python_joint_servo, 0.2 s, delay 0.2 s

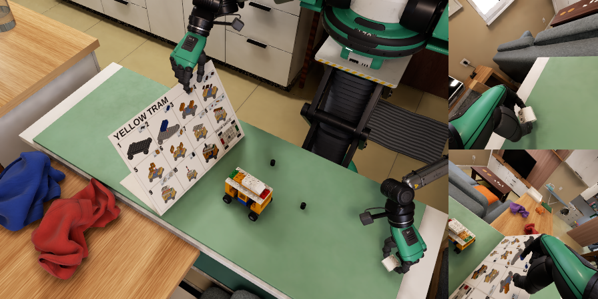R joints 41 61 -16 111 58 -89 26, 501 -338 333, 0 0 -100, 100 0 0, 23, tips 15 20 124, 15 73 126, 7 44 74, -10 40 66, -21 39 60. L joints 52 45 -68 83 26 -82 99, 549 331 52, 1 0 -100, -53 -85 0, 15, tips 15 -26 124, 16 -66 125, 6 -45 63, -10 -43 56, -22 -42 51. Torso joints 339. Base. Camera 1112 146 1017, -53 -33 -78, -53 85 0
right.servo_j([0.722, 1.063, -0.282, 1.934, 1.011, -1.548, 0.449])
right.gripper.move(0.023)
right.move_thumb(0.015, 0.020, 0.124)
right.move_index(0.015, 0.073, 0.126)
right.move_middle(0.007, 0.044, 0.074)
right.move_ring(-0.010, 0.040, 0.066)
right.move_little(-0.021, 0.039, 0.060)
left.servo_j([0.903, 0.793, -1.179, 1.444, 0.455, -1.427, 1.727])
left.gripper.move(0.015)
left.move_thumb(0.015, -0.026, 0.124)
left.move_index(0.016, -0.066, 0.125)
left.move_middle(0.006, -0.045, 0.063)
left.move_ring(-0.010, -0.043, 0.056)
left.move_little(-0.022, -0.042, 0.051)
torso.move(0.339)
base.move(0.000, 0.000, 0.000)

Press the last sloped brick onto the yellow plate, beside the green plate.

right.servo_j([0.721, 1.063, -0.282, 1.932, 1.011, -1.547, 0.448])
right.move_little(-0.022, 0.039, 0.059)
left.servo_j([0.930, 0.784, -1.169, 1.517, 0.461, -1.487, 1.693])
left.gripper.move(0.000)
left.move_thumb(0.017, -0.048, 0.117)
left.move_index(0.019, -0.044, 0.117)
left.move_ring(-0.011, -0.043, 0.055)
